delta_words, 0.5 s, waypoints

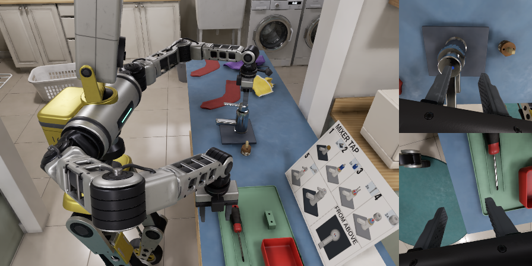R 44 701 514, 1 100 0, 100 -1 7, 58. L 201 682 1105, 1 100 0, -18 0 -98, 41. Base. Camera 882, 0 62 79, 100 0 0

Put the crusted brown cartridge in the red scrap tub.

R right 0 tipaway 0 L right 4 down 50 near 95 cw 54 close 13 B500500500
